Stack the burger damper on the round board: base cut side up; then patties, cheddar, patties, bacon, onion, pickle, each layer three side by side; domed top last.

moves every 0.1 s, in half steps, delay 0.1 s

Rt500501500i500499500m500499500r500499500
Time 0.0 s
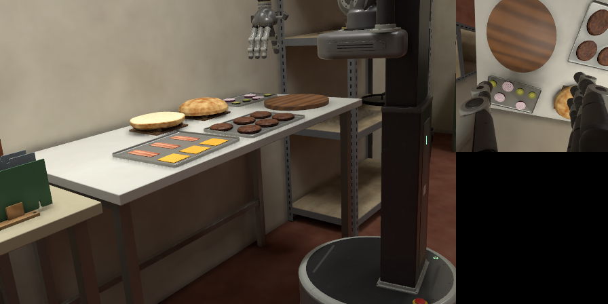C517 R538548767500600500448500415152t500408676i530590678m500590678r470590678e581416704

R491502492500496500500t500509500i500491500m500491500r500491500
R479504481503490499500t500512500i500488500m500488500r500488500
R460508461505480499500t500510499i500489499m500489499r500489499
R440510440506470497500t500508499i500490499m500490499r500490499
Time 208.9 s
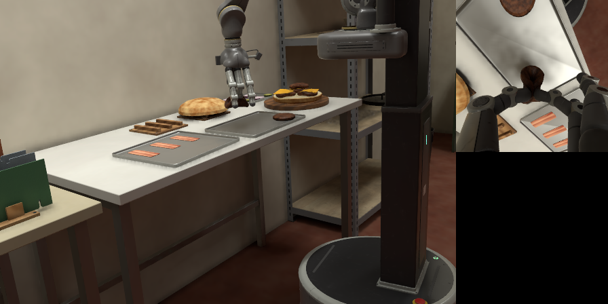C517 R502578672500600501521501402004t500486657i530595677m500513659r470595676e554425686

R554490591499510497500
R553490588499510497500
R552490590500510500500
R552490590502510501500e544484523
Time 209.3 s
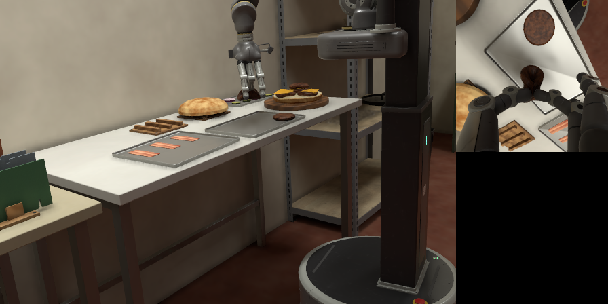C517 R514575692500600500515500401003t500487657i530595677m500513659r470595676e564421695

R553488588501510498500m500490495e544486520
R553488588501510498500e542490527
R552488590500510500500e542492527
R554488591500510500500m500490495e542494527
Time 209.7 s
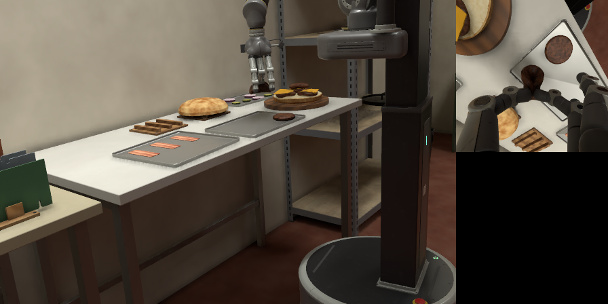C517 R526573711500600500507500400002t500487657i530595677m500513659r470595676e574418701

R553488588501510498500t500507497
R553488588503510499500
R552488590503510499500t500507496
R552488590500510500500m500489494
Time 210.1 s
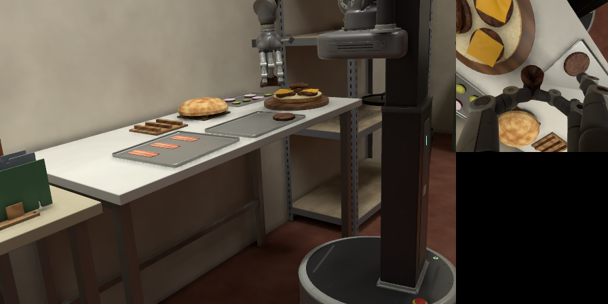C517 R538570731500600500500500400001t500488658i530595677m500513659r470595676e584417707

R553490588500510500500
R552490585501508498500
R545490579501508498500
R533500558
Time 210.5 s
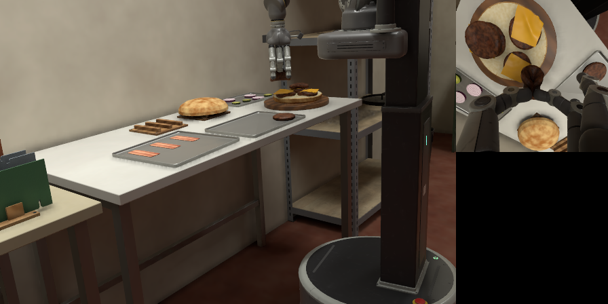C517 R550568751500600500493500400001t500488658i530595677m500513659r470595676e592418713

R521510535502504501500
R510508515
hold
R498500499501500498500
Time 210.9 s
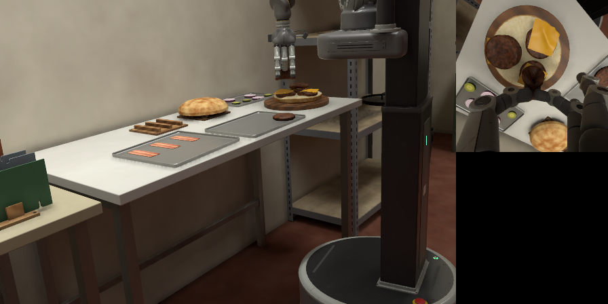C517 R555569760499600500489500401001t500488658i530595677m500512659r470595676e595419717

hold
hold
hold
R499516497
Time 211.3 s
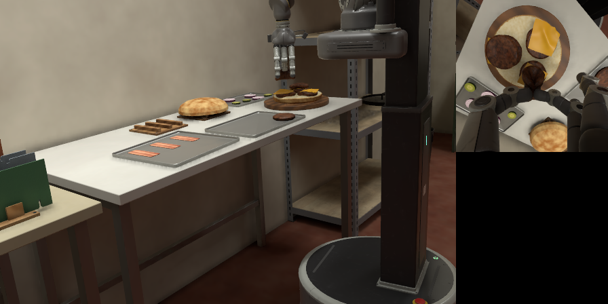C517 R555569760500600500489500401001t500488658i530595677m500512659r470595676e594419717

R498536499
R498548499
R498550499
R498540499500500500500
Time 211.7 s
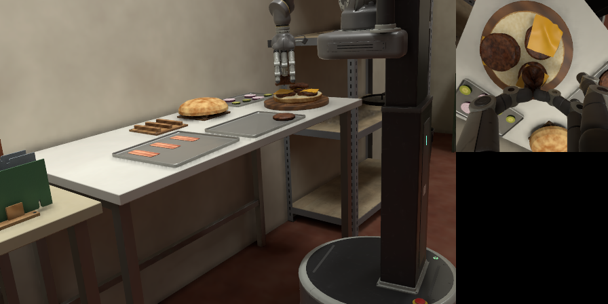C517 R555575760500600500489500401001t500488658i530595677m500512659r470595676e591423721

R500526500m500490495
R500514500t500499502i500508496m500498501r500508497
R501504498t500481511i500517491m500516510r500520489
Rt500469513i500521487m500529513r500526483
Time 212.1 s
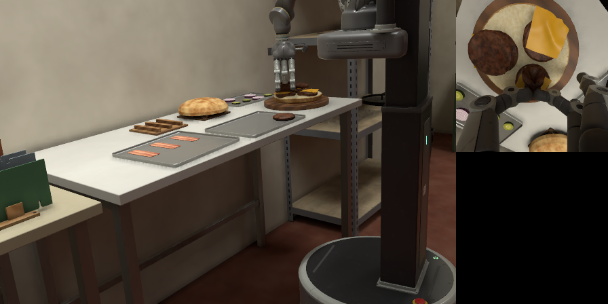C517 R554582760500600500489500401002t500488658i530596676m500513660r470597675e588427726

Rt500470509i500518488m500529510r500521485
Rt500475504i500514489m500523506
R500502500t500484500i500509492m500514502
Rt500491498m500503500
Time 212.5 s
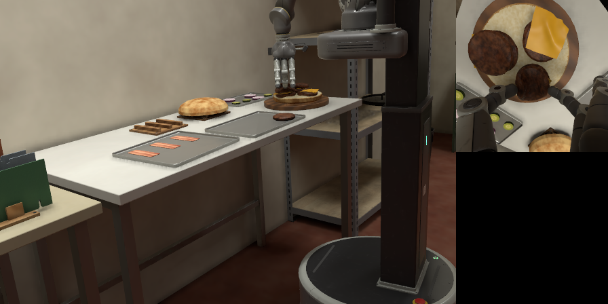C517 R555582760500600500489500401065t500456671i530620661m500545674r470623658e588426725

Rt500501498m500496499
Rt500506500i500501499m500494499
hold
hold
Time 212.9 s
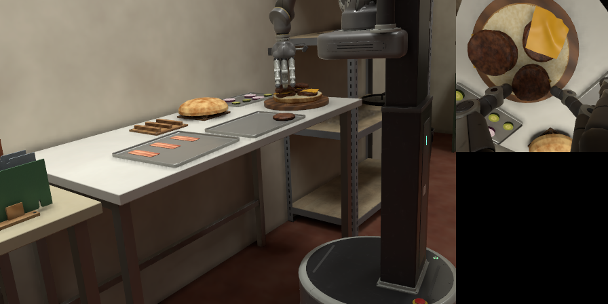C517 R555582760500600500489500401072t500450670i530624657m500546674r470624657e588427725

Rt500502501
Rm500499500
hold
hold
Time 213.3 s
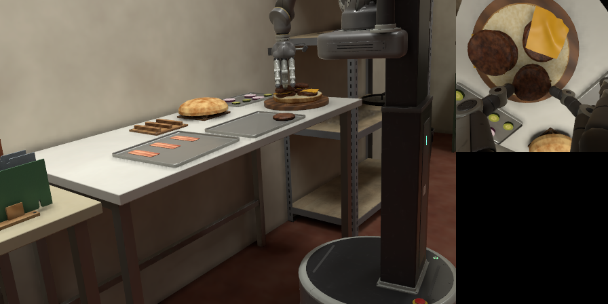C517 R555582760500600500489500401067t500454671i530624657m500544674r470624657e588427725

R500490500
R500476500
R500458500
R500442500
